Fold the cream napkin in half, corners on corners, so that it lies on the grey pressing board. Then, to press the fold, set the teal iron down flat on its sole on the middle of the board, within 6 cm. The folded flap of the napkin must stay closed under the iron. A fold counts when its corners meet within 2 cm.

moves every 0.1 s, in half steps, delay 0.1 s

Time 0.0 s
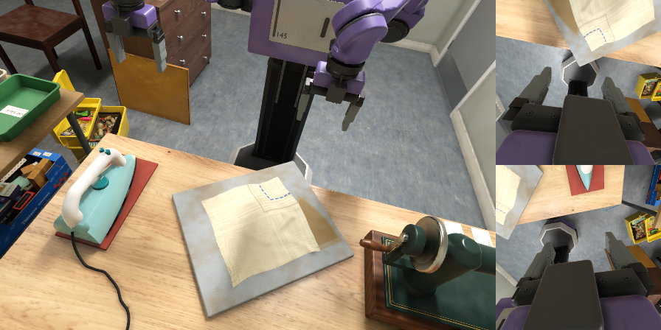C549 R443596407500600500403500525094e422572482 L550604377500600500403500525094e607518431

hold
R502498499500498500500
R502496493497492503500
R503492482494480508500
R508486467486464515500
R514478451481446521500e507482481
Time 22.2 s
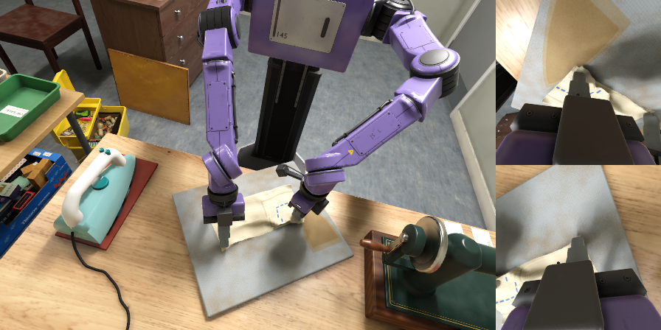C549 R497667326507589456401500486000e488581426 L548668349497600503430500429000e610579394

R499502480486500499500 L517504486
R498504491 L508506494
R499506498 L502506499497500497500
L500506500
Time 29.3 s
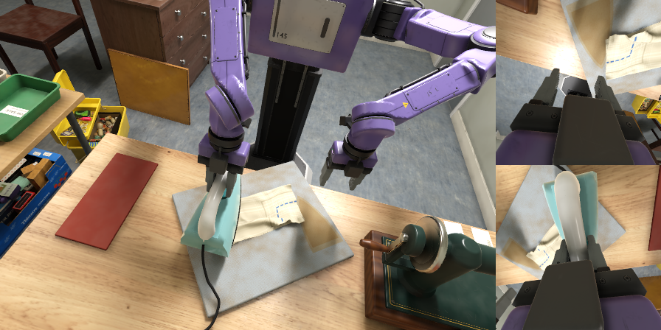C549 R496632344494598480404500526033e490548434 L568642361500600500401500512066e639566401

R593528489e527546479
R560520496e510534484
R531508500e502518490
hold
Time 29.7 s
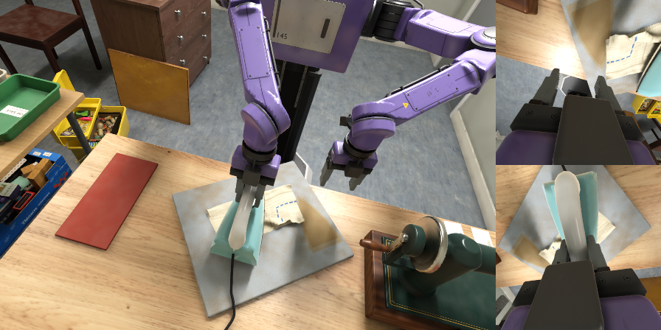C549 R510638342494598480404500526033e497554431 L568642361500600500401500512066e639567401

hold
hold
hold
hold
hold
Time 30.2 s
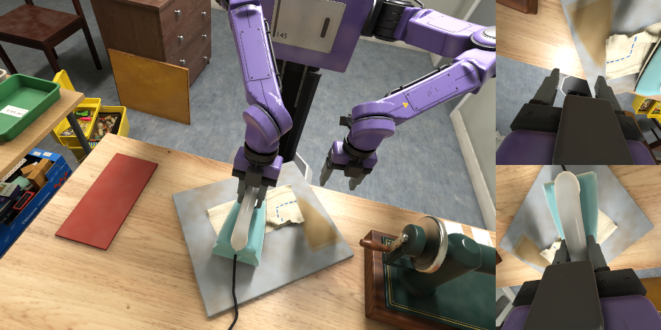C549 R511638342495598480403500526033e497555430 L568642361500600500401500512066e639566401

R500488506
hold
hold
hold
hold
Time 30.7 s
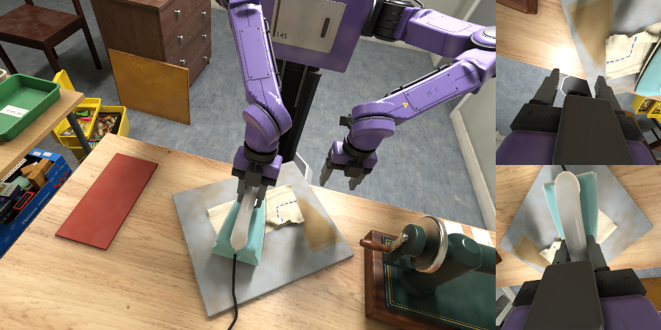C549 R511638342495598480403500526033e497555430 L568642361500600500401500512066e639566401

R500500497
R499512493502498499500
R499522493
R500524497
R501518502
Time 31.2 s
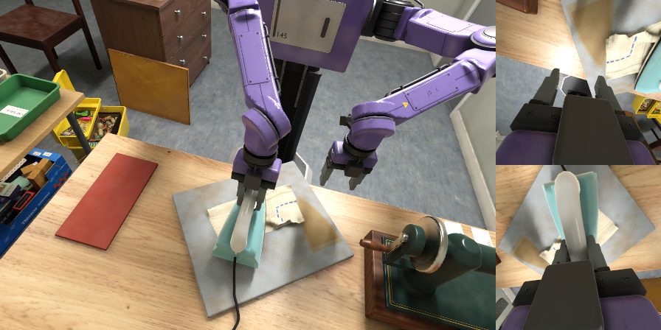C549 R511641341495598480403500526033e497559429 L568642361500600500401500512066e639566401

R503512503500500500500
R501504504
hold
hold
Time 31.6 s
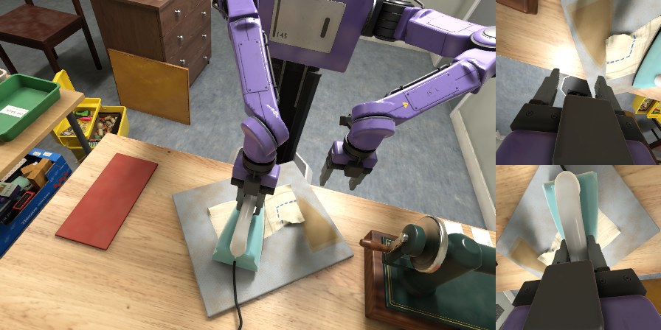C549 R511644340495598480403500526033e497560429 L568642361500600500401500512066e639566401

hold
R500492503
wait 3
R501502502500500500532
R501498504
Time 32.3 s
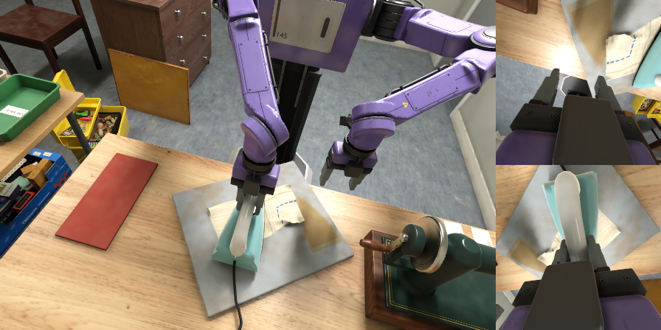C549 R511644341495598480403500526033e497560429 L568642361500600500401500512066e639566401

R503474510
R503442516
R506408519
R505390525
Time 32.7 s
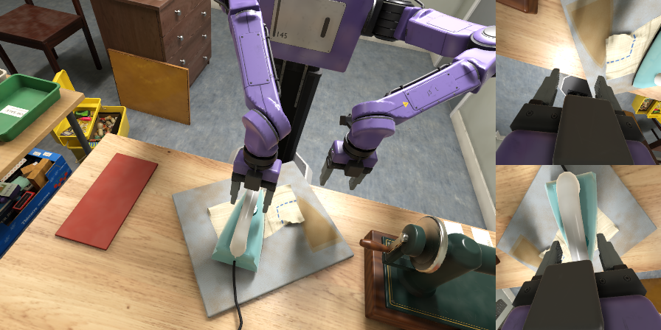C549 R511639342495598480403500526065e497557430 L568642361500600500401500512066e639566401

R508378528
R506380526
R506410519
R502448512
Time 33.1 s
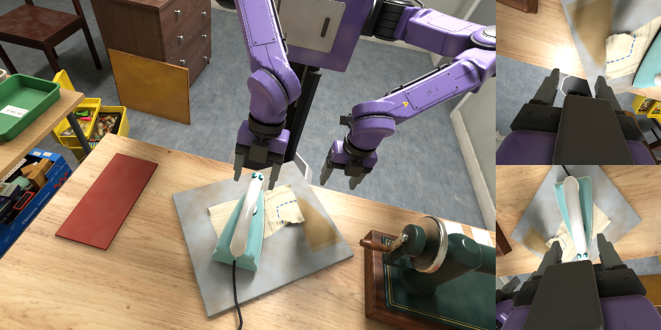C549 R512620346495598479403500526065e497545435 L568642361500600500401500512066e639566401

hold
hold
R500500500
hold
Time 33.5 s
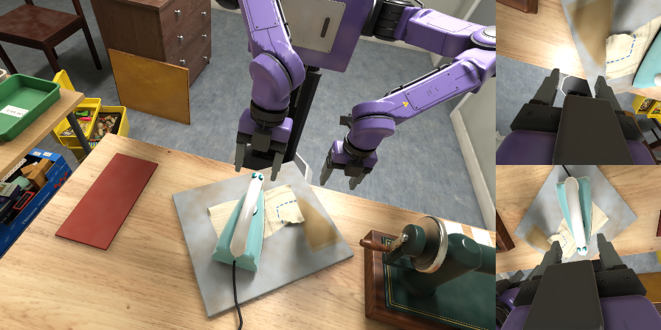C549 R512616347495598480403500526065e497542437 L568642361500600500401500512066e639566401

hold
hold
R502502499
hold
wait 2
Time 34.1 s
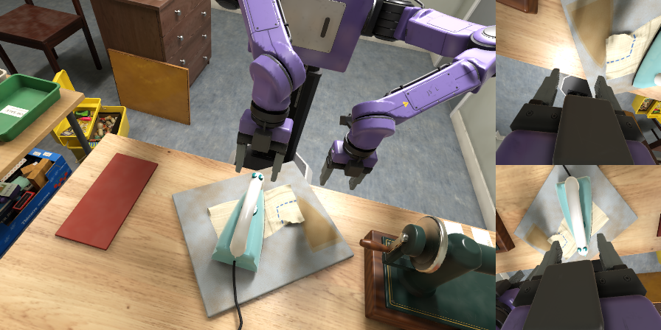C549 R512617346495598480403500526065e497542437 L568642361500600500401500512066e639566401

hold
hold
hold
hold
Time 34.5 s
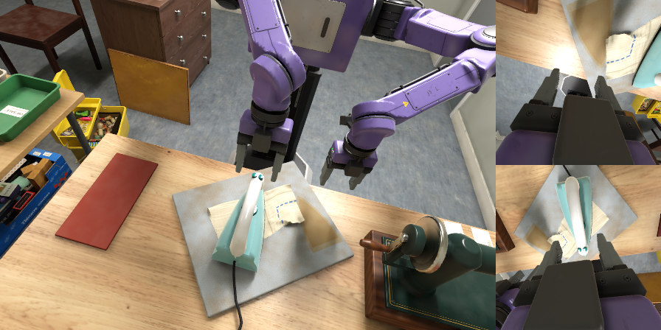C549 R512617346495598480403500526065e497542437 L568642361500600500401500512066e639566401

hold
hold
hold
hold
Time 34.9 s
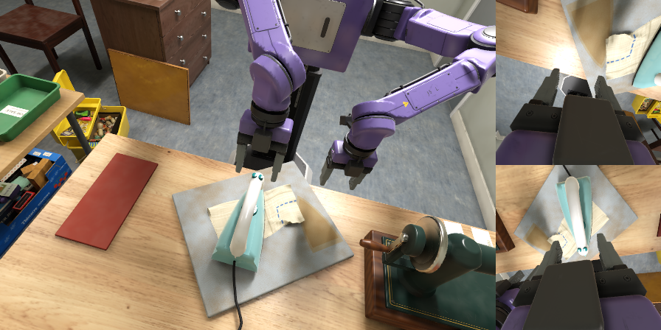C549 R512617346495598480403500526065e497542437 L568642361500600500401500512066e639566401

done
